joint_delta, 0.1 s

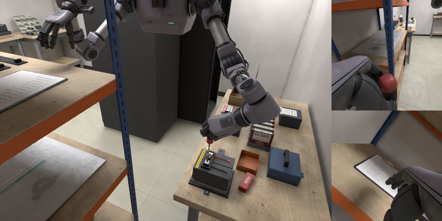R joints 38 23 123 -155 106 -170, 536 -224 543, 26 -1 -97, 96 5 26, 96, tips 15 -12 123, 26 105 124, 5 106 125, -16 106 122, -40 102 103. L joints 35 32 62 74 -108 -49, 490 389 274, -41 -28 -86, -54 84 -2, 25, tips 15 -26 124, 22 -66 125, 5 -65 125, -12 -43 56, -28 -40 51. Torso joints 749. Base. Camera 1144 476 755, -79 -33 -52, -39 92 0

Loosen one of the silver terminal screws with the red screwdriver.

R499501501501501501500 L344579683583714723485t504462484i498520493m500518492r500500500l500500500 B500500500
